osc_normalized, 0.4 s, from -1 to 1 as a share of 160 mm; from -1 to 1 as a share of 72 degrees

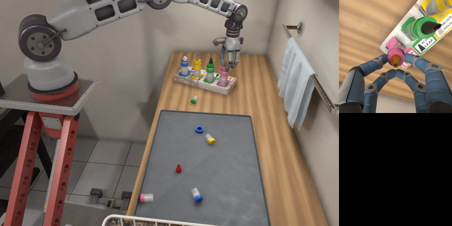R 620 -636 135, 0 0 -100, 90 43 -1, 26, tips 18 -20 146, 18 22 146, -18 5 146, -18 -5 146. Base. Camera -582 -596 739, 78 17 -60, 20 -98 -1

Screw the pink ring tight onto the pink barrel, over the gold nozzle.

[-0.097, 0.012, -0.002, 0.001, 0.000, -0.689, 0.82, 0.000, 0.000, 0.000, 0.000, 0.000, 0.000, 0.000, 0.000, 0.000, 0.000, 0.000, 0.000, 0.000, 0.000, 0.000]
